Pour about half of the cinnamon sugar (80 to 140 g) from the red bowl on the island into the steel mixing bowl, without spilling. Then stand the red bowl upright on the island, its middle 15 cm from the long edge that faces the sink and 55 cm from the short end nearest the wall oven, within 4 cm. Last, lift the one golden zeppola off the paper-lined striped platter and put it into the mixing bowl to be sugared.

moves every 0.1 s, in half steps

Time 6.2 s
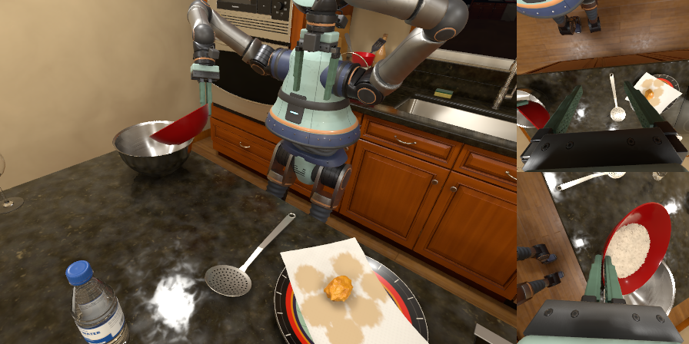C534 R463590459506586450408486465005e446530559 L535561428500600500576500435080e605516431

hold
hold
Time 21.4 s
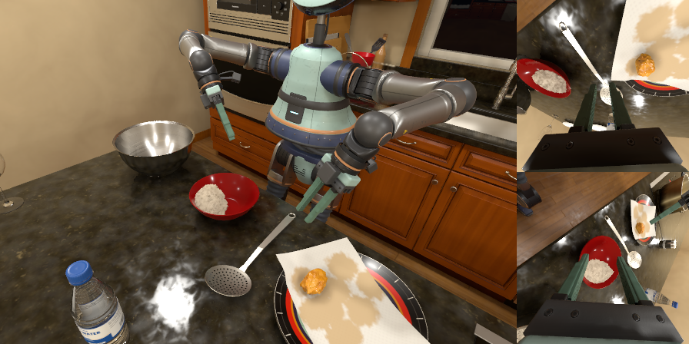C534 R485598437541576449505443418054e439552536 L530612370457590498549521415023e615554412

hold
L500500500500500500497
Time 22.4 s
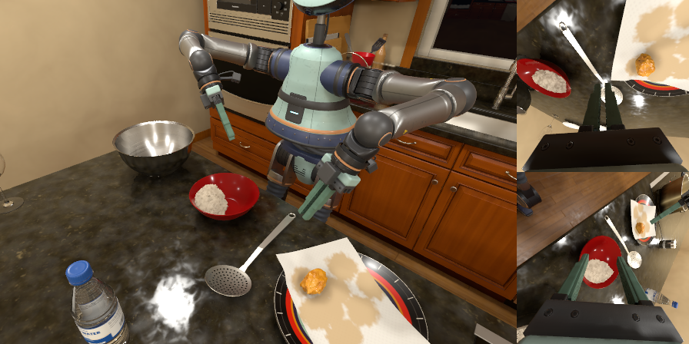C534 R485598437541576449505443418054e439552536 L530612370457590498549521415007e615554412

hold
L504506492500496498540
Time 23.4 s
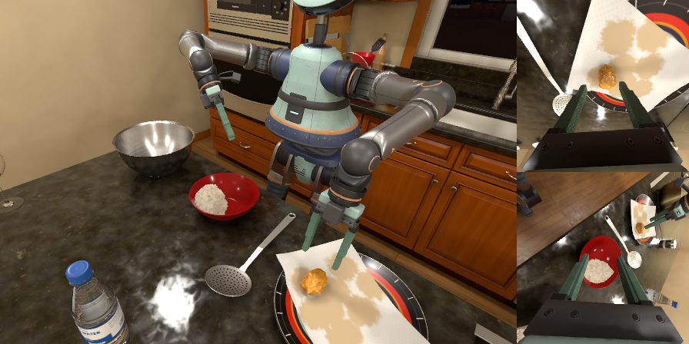C534 R484598437541576449505443418054e439552536 L539626350483597481579502439062e601555409

L506506490
hold
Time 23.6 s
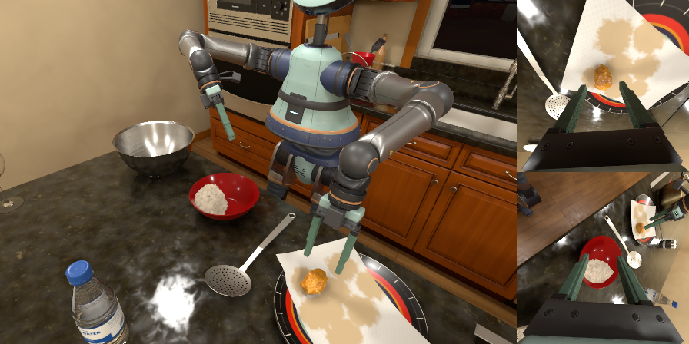C534 R485598437541576449505443418054e439552536 L540627349485597479581500441062e601556409

L498500500500500500500
hold
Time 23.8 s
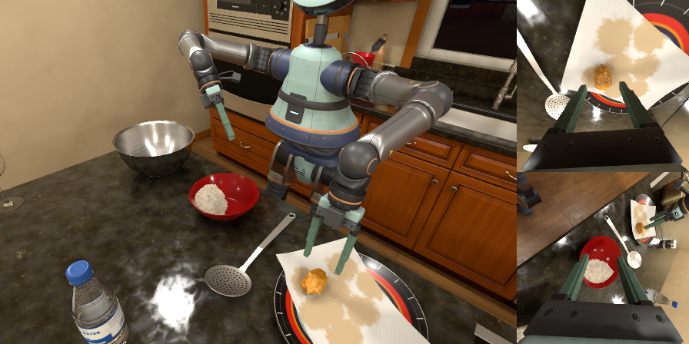C534 R484598437541576449505443418054e439552536 L539627349485597479581500441062e600556409

L500504500504500504500
L502514496513500513500
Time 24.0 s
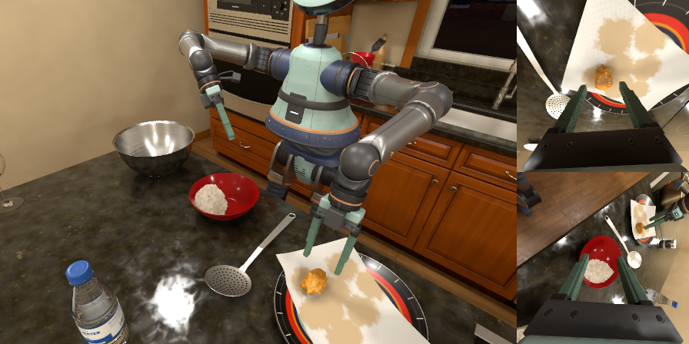C534 R484598437541576449505443418054e439552536 L539627349484597480581501441062e600556409

L502526490515500519497
L497538488513500517500
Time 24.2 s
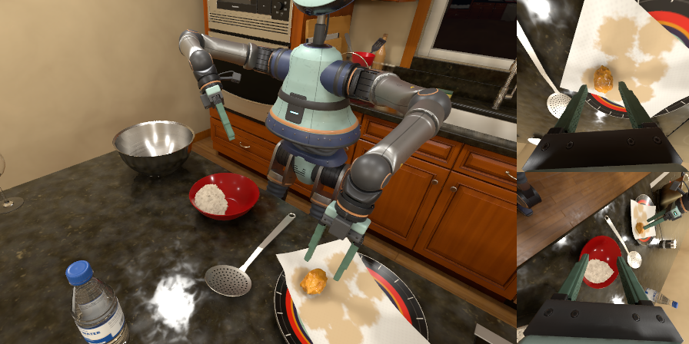C534 R485598437541576449505443418054e439552536 L540630348477596486580511442059e601560408

L492540492509500512497
L488542495
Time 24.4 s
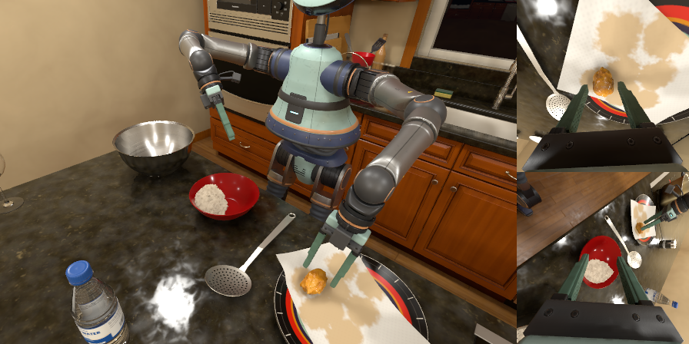C534 R484598437541576449505443418054e439552536 L539636347472596490580517442056e599563408

L490534496
L494516498500500500500
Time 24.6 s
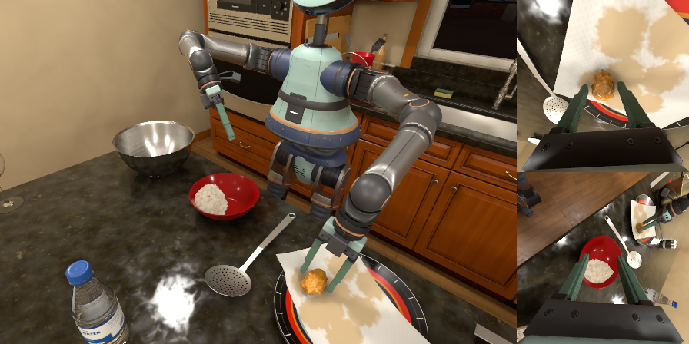C534 R485598437541576449505443418054e439552536 L538639347472596490580517442056e598566408

hold
hold
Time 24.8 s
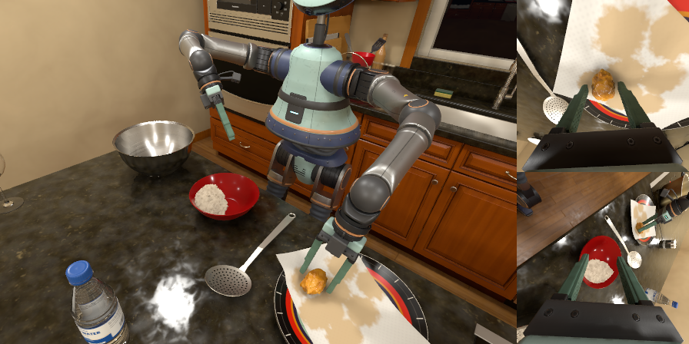C534 R485598437541576449505443418054e439552536 L537639347472596490580517442056e597566408

L500500500500500500497
hold
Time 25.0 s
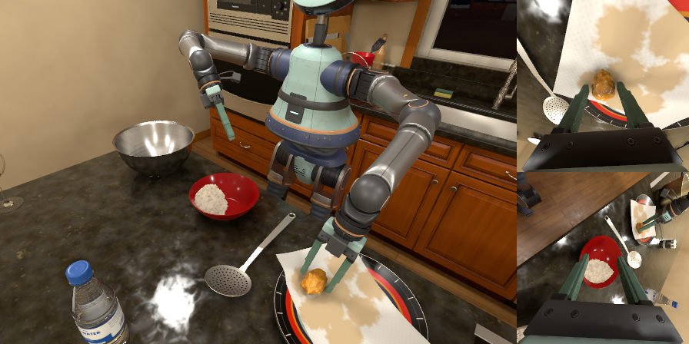C534 R485598437541576449505443418054e439552536 L537639347472596490580517442053e597566408

L502500500500500500497
hold
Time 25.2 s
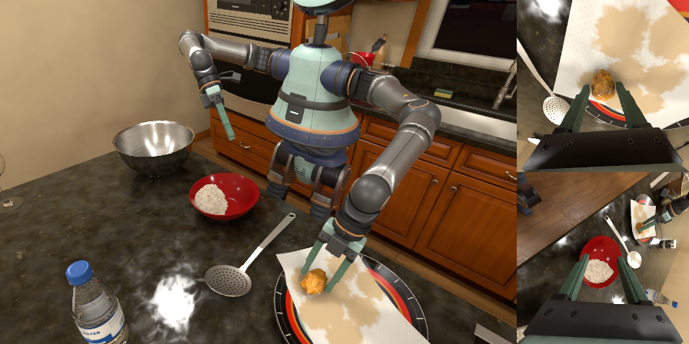C534 R485598437541576449505443418054e439552536 L538639347472596490580517442050e597566408

L500500500500500500497
hold
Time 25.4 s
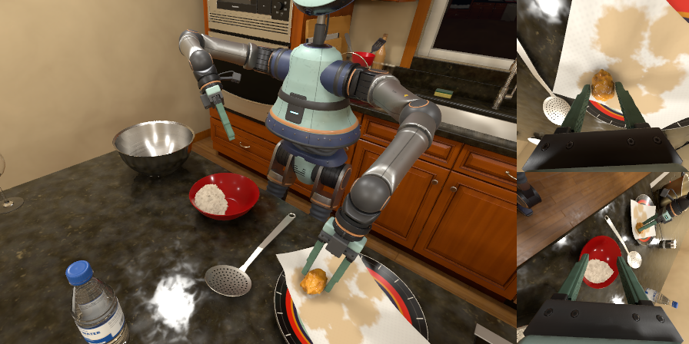C534 R485598437541576449505443418054e439552536 L538639347472596490580517442047e597566408

L500500500500500500497
hold
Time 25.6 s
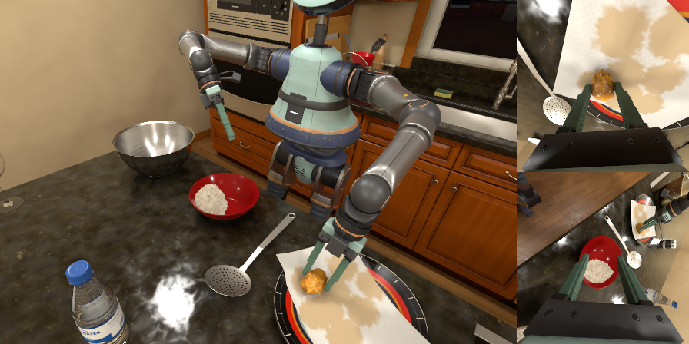C534 R485598437541576449505443418054e439552536 L538639347472596490580517442044e597566408

L500500500500500500497
hold
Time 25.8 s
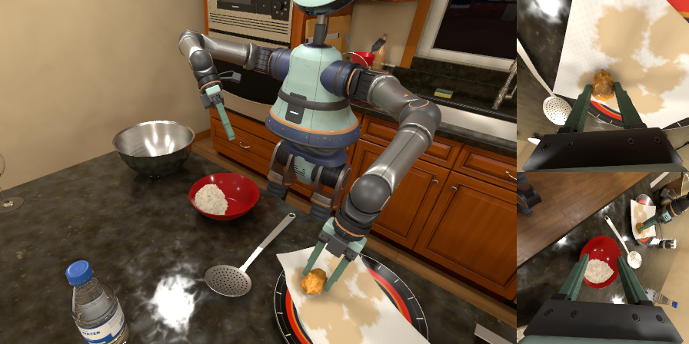C534 R485598437541576449505443418054e439552536 L538639347472596490580517442042e597566408

L500500500500500500497
hold
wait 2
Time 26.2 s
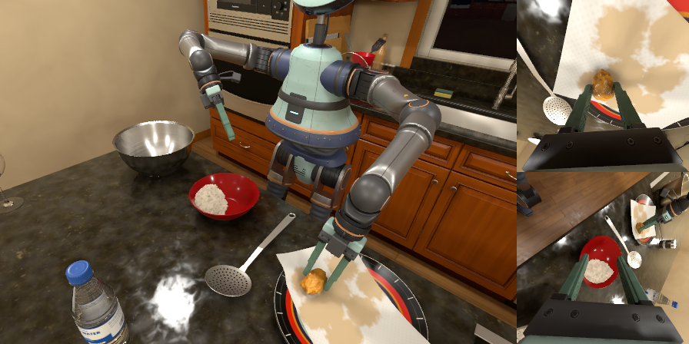C534 R485598437541576449505443418054e439552536 L538639347472596490580517442041e597566408

R496494500498490496500 L494474508
R490488502496480492503 L489448519
